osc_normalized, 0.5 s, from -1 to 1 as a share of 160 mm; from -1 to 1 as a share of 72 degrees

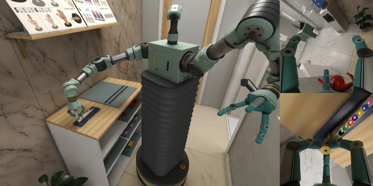R 613 -309 61, 0 0 -100, -68 73 0, 27, tips 0 -24 132, 18 5 131, -19 11 132. L 249 524 392, 90 -13 -41, -26 -92 -30, 142, tips 0 82 147, 71 -41 147, -71 -41 147. Base. Camera 761 601 732, -53 -68 -51, -78 62 -1

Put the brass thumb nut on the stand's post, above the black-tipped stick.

[0.002, -0.001, 0.001, 0.002, 0.003, 0.799, 0.69, 0.000, 0.000, 0.000, -0.014, -0.009, -0.005, 0.000, 0.000, 0.000, 0.002, -0.005, 0.002, 0.000, 0.000, 0.000, -1.00, 0.000, 0.000, 0.000, 0.000, 0.000, 0.000, 0.000, 0.000, 0.000, -0.001, 0.000, -0.001]
